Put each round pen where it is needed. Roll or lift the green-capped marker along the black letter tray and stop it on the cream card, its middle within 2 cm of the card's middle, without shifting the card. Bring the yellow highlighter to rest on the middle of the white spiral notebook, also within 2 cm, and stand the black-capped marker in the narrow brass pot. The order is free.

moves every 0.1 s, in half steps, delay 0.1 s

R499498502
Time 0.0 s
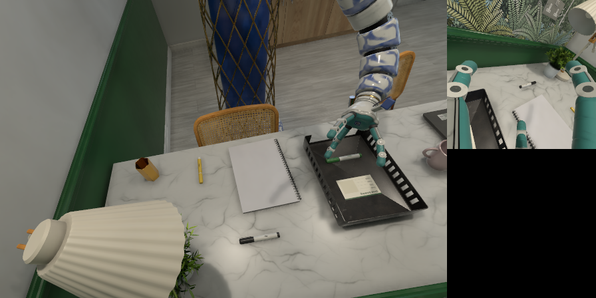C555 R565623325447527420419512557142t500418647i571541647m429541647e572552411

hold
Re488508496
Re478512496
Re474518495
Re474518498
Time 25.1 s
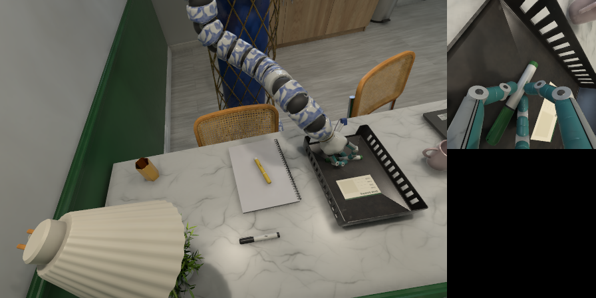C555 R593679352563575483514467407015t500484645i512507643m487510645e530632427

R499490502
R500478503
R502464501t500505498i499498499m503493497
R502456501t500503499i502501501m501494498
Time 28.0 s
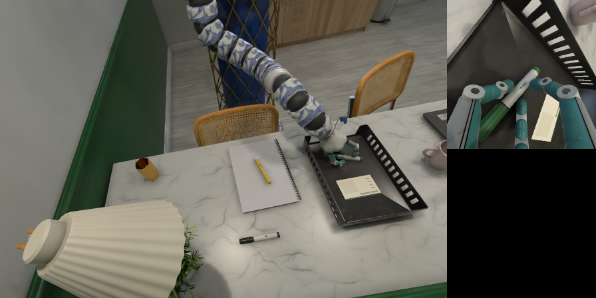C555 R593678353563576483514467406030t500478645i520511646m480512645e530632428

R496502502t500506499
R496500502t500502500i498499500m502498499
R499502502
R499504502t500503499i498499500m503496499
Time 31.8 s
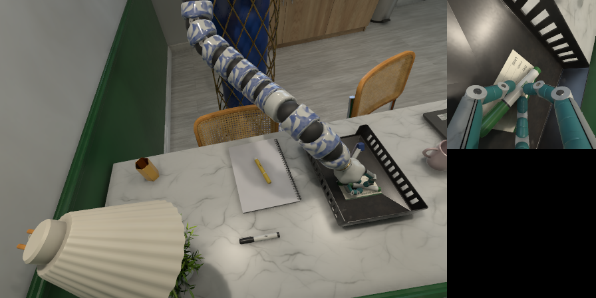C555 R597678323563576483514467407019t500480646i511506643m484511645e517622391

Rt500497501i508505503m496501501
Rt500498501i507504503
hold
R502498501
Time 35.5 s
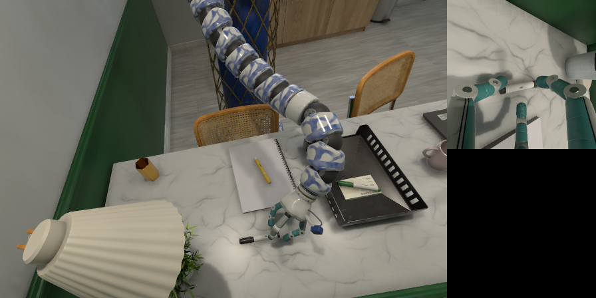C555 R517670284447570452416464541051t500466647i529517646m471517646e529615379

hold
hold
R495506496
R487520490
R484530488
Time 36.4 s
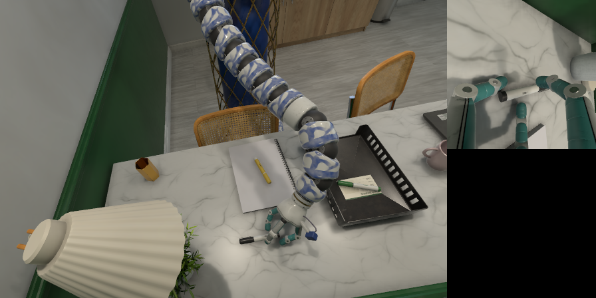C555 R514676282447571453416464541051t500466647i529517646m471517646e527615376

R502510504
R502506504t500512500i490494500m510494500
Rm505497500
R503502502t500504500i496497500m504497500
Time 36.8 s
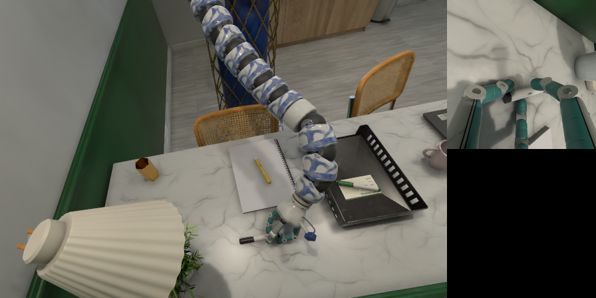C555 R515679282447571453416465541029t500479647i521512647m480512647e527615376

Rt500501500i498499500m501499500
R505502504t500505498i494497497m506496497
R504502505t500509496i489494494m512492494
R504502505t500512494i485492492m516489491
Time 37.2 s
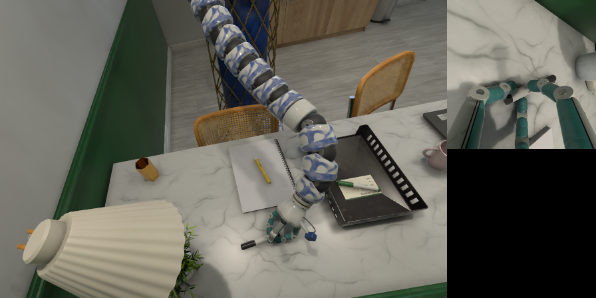C555 R515680283447571453416465541022t500483646i516509646m483511647e527615376

R504500505t500508496i492495495m511492494
Rt500506497i496498498m508492495
R502502504t500507497i496497498m508491495
Rt500508496i494497498m510490494
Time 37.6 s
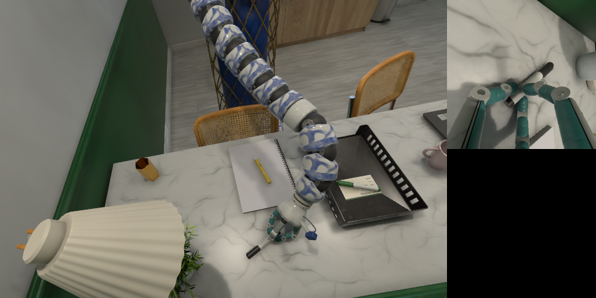C555 R515680283447571453416465541013t500486645i510506642m486510645e527616377

Rt500507497i496498499m508491495
Rt500508497i494497498m510490494
R502496501t500510496i492496497m511488493
R502488501t500510495i492495496m512488492
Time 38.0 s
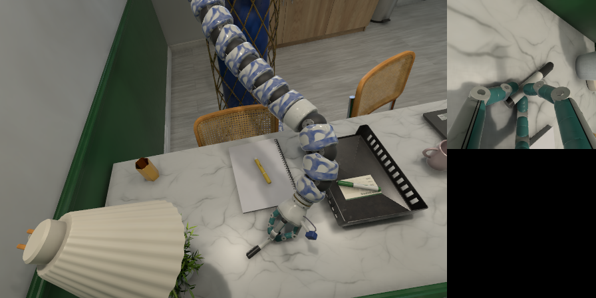C555 R516680283447571453416464541013t500486645i510506643m486510646e527616377

R500474503
R500460503t500508496i495497497m510489494
R500448503t500506497i498499499m507490495
R500442503t500508496m509489494
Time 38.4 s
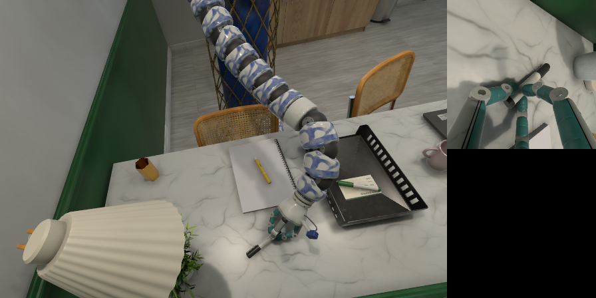C555 R516677283448571453416465541011t500486645i507504642m486510646e527616377

R500446503t500507497m508489494
R502454501t500509496i498499499m510488493
R500468500t500507496i500500501m508489494
Rt500507497i501501501m507489495
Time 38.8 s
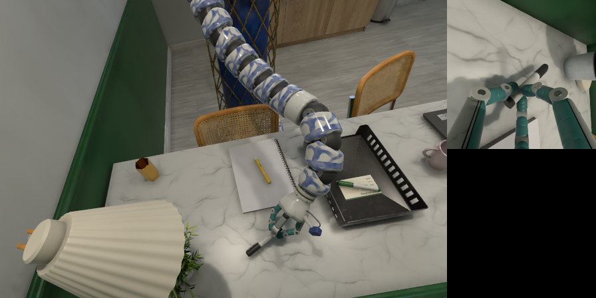C555 R516667283448571453416465541011t500485646i507504642m485509646e528614378

hold
R500498503
Rt500508496i498499498m508491494
Rt500505498i502501501m505494497
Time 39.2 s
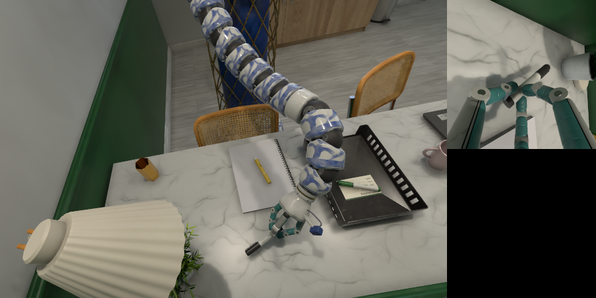C555 R515666283448571453416465541012t500485646i508505643m485509646e528613378

hold
R494492511502496504500m505493497
R483482525507490508500
R466470545513482512500e485524544
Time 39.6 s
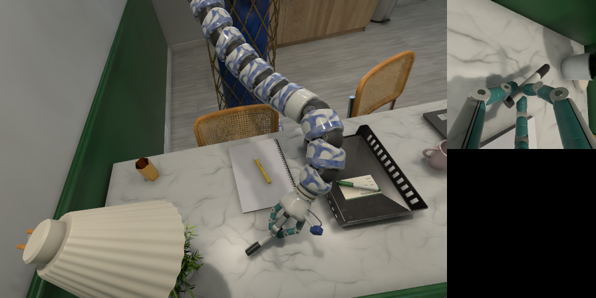C555 R515665284447571453416464540013t500485646i509506643m485509646e528614379

R451456558520476517500t500506497i499499499m506492496e485522556
R437452570527468523500t500508496i496498497m508491494e489522564
R426446577533462530500t500509496i495497497m509490494
R420450580537458533500t500510495i494496496m511488492
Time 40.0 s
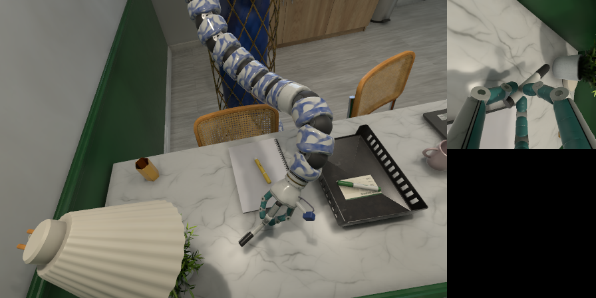C555 R509660293448571453415453523012t500485646i508505642m485509646e526619389

R416452577539456535500t500511495m512487492
R414456573541454536500i496497498
R414456570542452537500i497498499
R413456569545448539500
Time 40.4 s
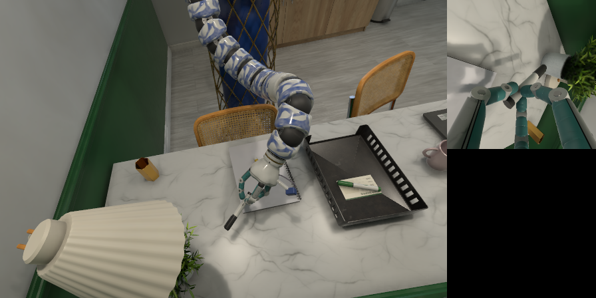C555 R494651306448572455423437488010t500485646i506503641m485509646e525623400

R411460568548448539500
R411462565548446539500e480502523
R410462562548446539500
R409464561549444537500e481492518
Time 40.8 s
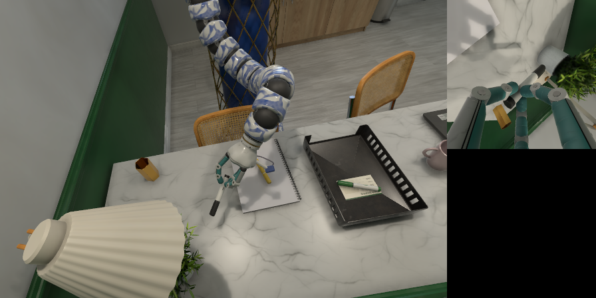C555 R479645318447573458448432448009t500485646i506503641m485509646e522624406

R408466558549444537500e491478518
R405466556549444535500e502456521
R403468555549444535500e498454516
R402468554549444535500e485466506
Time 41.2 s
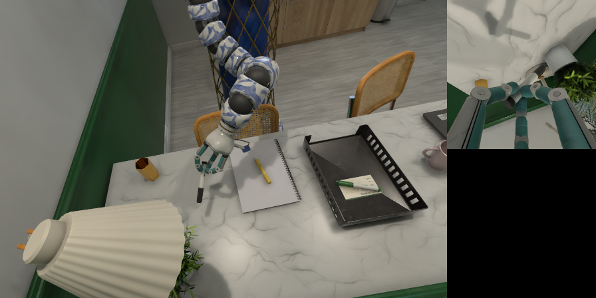C555 R462639329446574460485445418009t500485646i506503641m485509646e520621411

R399470551549444535500t499511494i498499499m512487491e471482495
R398470548549442535500e462484487
R395472546549442532500e465468486
R391472545549444532500e464466485
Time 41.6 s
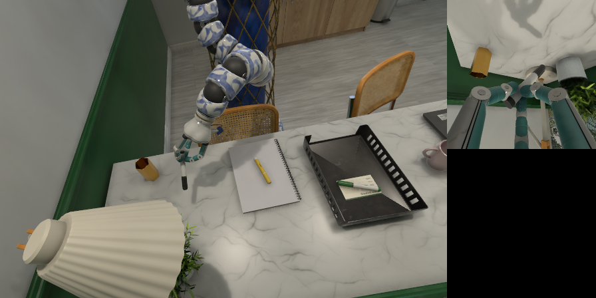C555 R445635338445575463525473407009t500486646i505503641m485509646e516616411

R389474544547446531500e454472478
R387476543545446529500
R383478539545448527500
R381478535543450525500e429476464
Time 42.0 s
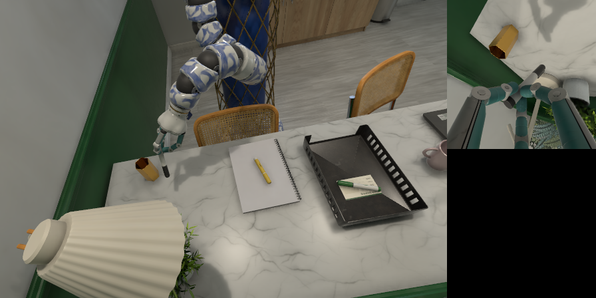C555 R426631345444575466558506418009t500486646i505503641m485509646e508610408

R383480529540454523500t499511494i499499499m512486491e433466467
R390480522533460520500e433466469
R410484517526470515500e436480469
R433488509517478510500
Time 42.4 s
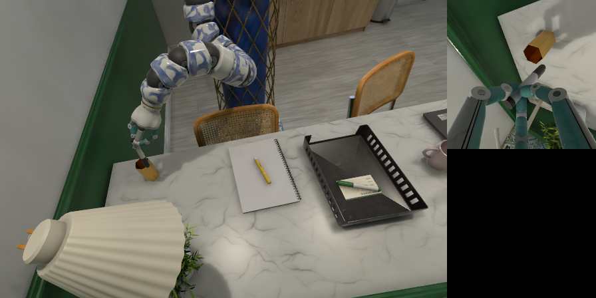C555 R405628351444576468575532443009t500486645i506503641m485509646e495606402

R461492505510488507500t499510495i502501501m510487492
Rt499508497i504502503m509489494
Rt499508497
R502496501
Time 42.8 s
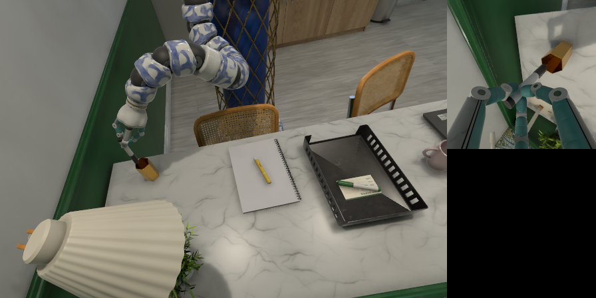C555 R395627352443576469579540453011t500486646i507504642m485509646e488605399

Rt500505497m506494496
hold
hold
hold
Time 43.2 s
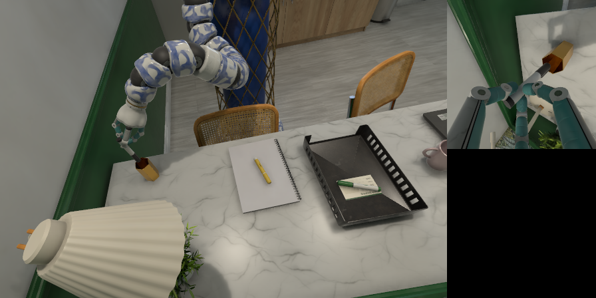C555 R395626352443576469579540453013t500485646i509505644m485509646e488605399

R504496501
hold
hold
hold
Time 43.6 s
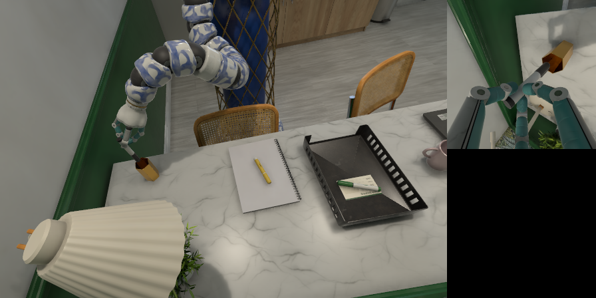C555 R395626352443576469579540453013t500485645i509505644m486510646e488605399

R504516498
R508536493
R508554493
R506560499e505532524
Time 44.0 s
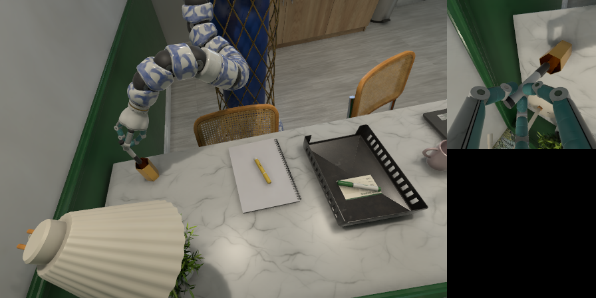C555 R396630351443576469579540453013t500485645i509505644m486510646e488606400

R503564502
R504566505t500506498i499499499m506492496
R503566502t500508497i497499498m507491495
R503564502t500509496i496498497m509490494
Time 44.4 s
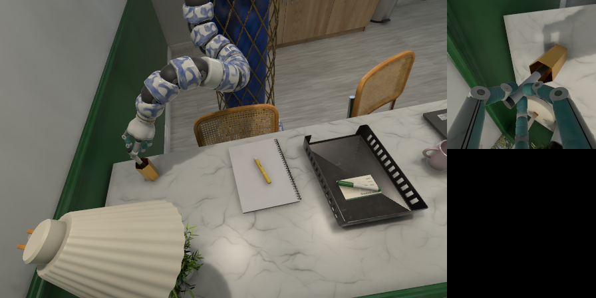C555 R397642350443576469579540453012t500485646i509505643m486509646e489613404

R503558502t500507496i498499498m507491495e494542521
R505546504t500506498i499500500m506493497
R503520502500498500500t500502500i500500501m502497499
R503498502t500498500i502501501m499501500
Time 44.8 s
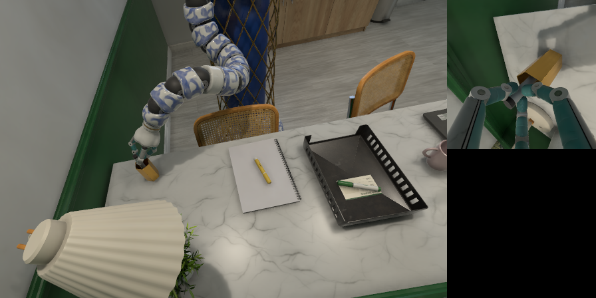C555 R397652351443576469579540453011t500485646i508505642m485510646e489620408

R502488501t500496500i504502501m497502500
R502488501t500500499i501500500m500499499
R502490501t500499500i502501500m499500500
R502492501t500493500i508505501m495502500
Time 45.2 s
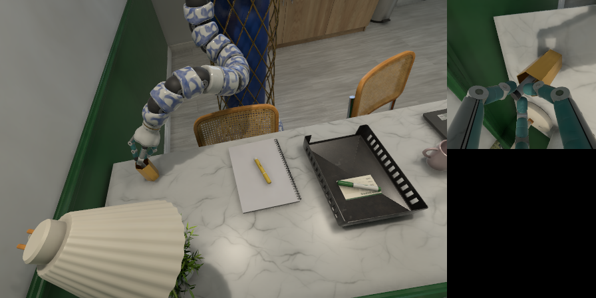C555 R397651351443576469579540454016t500483646i510506643m484511646e489620408

Rt500492501i510506503
Rt500493501i510506503m495502501
hold
Ri504502501
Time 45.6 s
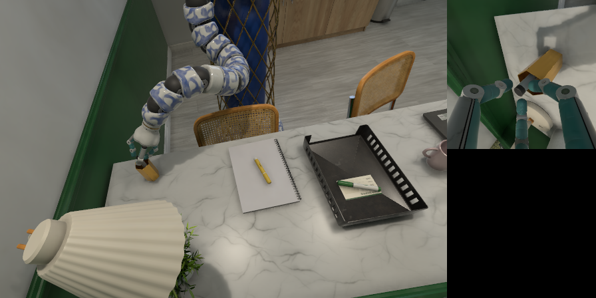C555 R397650351443576469579540454031t500475647i519511646m479513646e489620408

Rt500499500
hold
hold
hold
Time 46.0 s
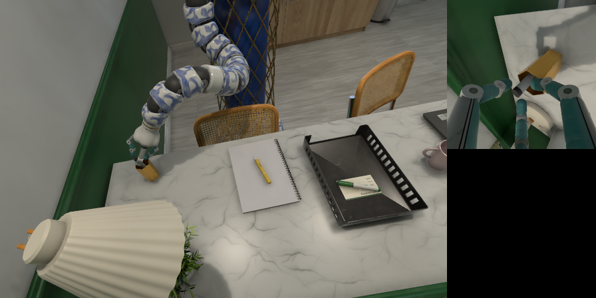C555 R397650351443576469579540454035t500474647i522512646m478513647e489620408

hold
hold
hold
hold
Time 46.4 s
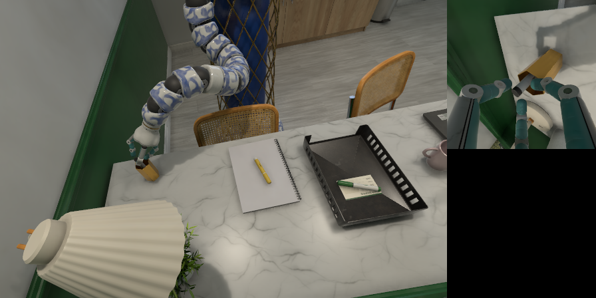C555 R397650351443576469579540454035t500474647i522512646m478513647e489620408

hold
hold
hold
hold
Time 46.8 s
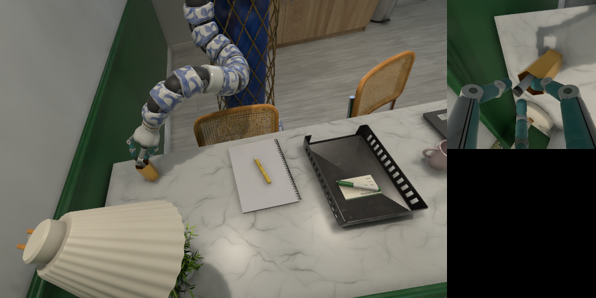C555 R397650351443576469579540454035t500474647i522512646m478513647e489620408

hold
hold
hold
hold
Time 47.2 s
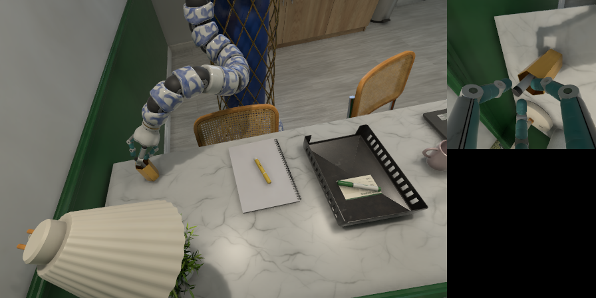C555 R397650351443576469579540454035t500474647i522512646m478513647e489620408

hold
hold
hold
hold
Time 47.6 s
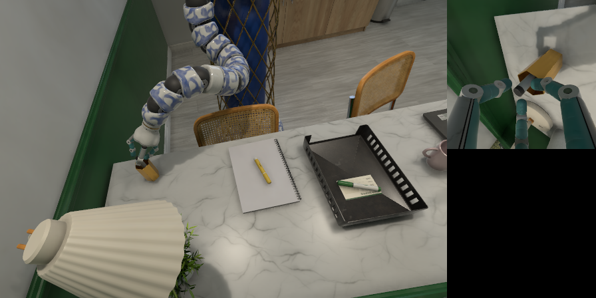C555 R397650351443576469579540454035t500474647i522512646m478513647e489620408

hold
hold
hold
hold
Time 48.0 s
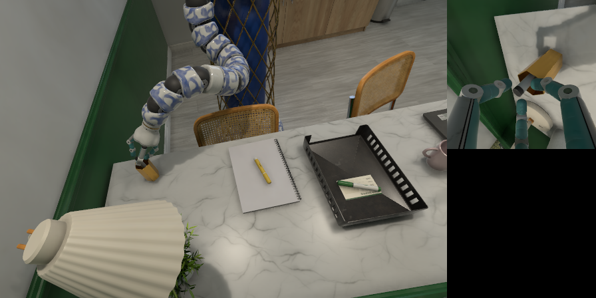C555 R397650351443576469579540454035t500474647i522512646m478513647e489620408

hold
hold
hold
R502478501t500498500i502501501m498501500
R502458501t500494500i506503501m494503500
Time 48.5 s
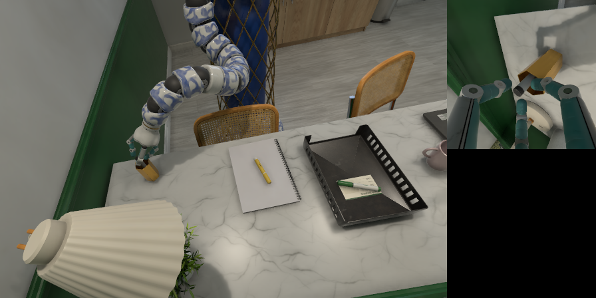C555 R397650351443576469579540454035t500474647i522512646m478513647e489620408

R503432502t500489500i510506500m490505500
R502416504t500495500i505503500m495502500e499454469
R505400506t500490500i509506500m491505500e502444464
R513396510m493504500e508436463
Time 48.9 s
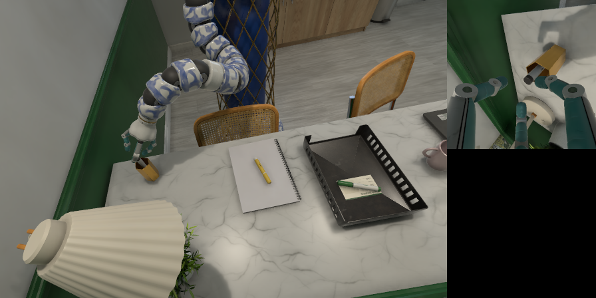C555 R397641351443576469579540454051t500466647i529517647m471517647e488615404

R520408513e522434471
R525430517e534438488
R522460514
Ri501500500
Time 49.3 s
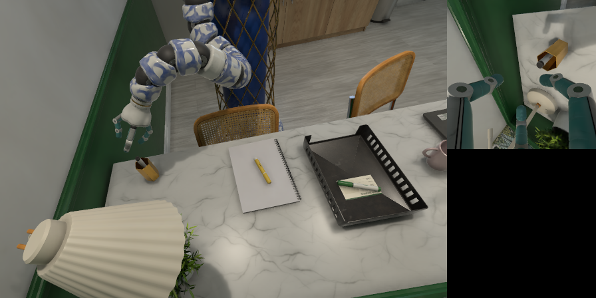C555 R400625352443576468579540454065t500459647i535521647m464520647e492604400

hold
hold
hold
hold
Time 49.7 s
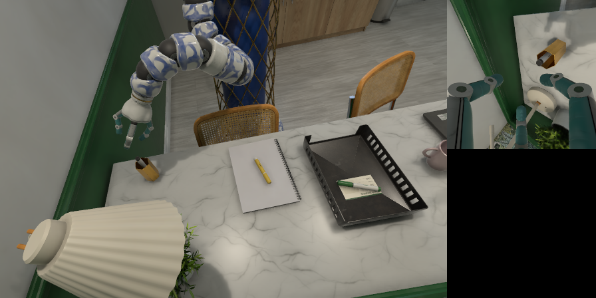C555 R401623353443576469579540454066t500459647i535520647m464520647e494601400

hold
hold
hold
hold
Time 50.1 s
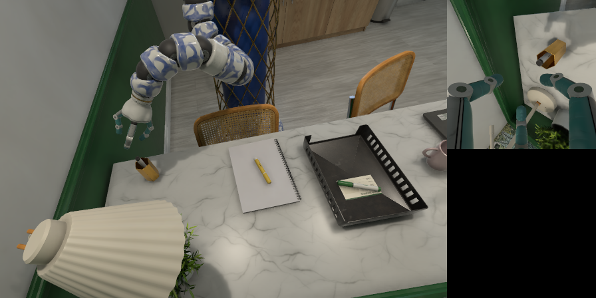C555 R401623353443576469579540454066t500459647i535520647m464520647e494601400

hold
hold
hold
hold
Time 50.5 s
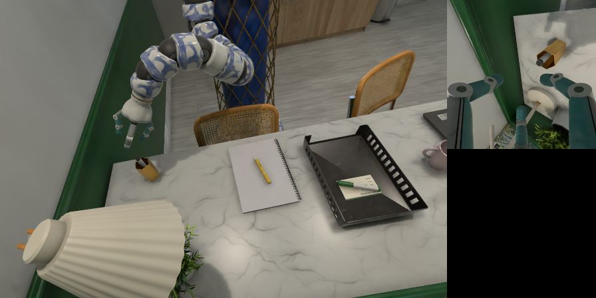C555 R401623353443576469579540454066t500459647i535520647m464520647e494601400

done
